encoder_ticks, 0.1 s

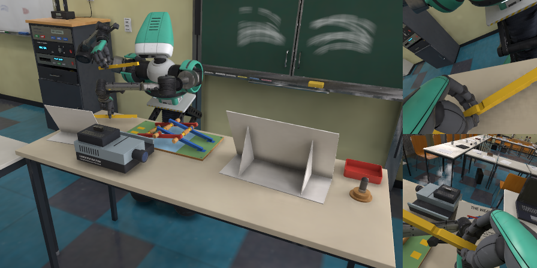R joints 136 53 -70 112 97 -86 74, 483 -89 310, 1 41 -91, 100 0 1, 9, tips 14 34 124, 23 57 125, 6 58 125, -10 43 55, -22 42 51. L joints 113 4 -93 65 133 -87 -87, 477 -108 29, -1 0 -100, 84 54 -1, 9, tips 15 -34 124, 24 -57 125, 6 -58 125, -10 -43 56, -22 -42 51. Torso joints 112. Base. Camera 1819 1057 715, -83 -37 -42, -42 91 2
3592,2650,1256,3325,3149,1070,2888,9,14,34,124,23,57,125,6,58,125,-10,43,55,-22,42,51,3332,2088,992,2788,3557,1054,1059,9,15,-34,124,24,-57,125,6,-58,125,-10,-43,56,-22,-42,51,112,0,0,2048

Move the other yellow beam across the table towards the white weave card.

3592,2650,1256,3325,3149,1070,2888,0,16,53,117,22,48,121,5,51,121,-10,43,55,-21,42,51,3316,2086,987,2783,3544,1061,1050,0,17,-52,118,22,-48,122,5,-49,121,-11,-43,55,-22,-42,51,112,0,0,2048
